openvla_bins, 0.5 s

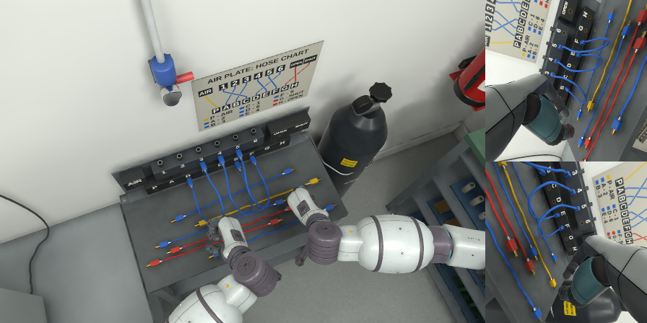R 210 122 1237, 42 -3 91, -60 -75 25, 7, tips 21 39 153, 23 78 155, 8 55 93. L -90 226 1155, -60 30 74, 4 94 -35, 7, tips 21 -38 153, 24 -77 155, 8 -54 93. Base. Camera 2059, 2 -40 -92

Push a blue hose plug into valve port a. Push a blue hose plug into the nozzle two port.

132 157 144 128 143 160 16 128 128 128 128 128 128 128 128 128 92 171 154 130 99 66 15 128 128 128 128 128 128 128 128 128 128 128 128
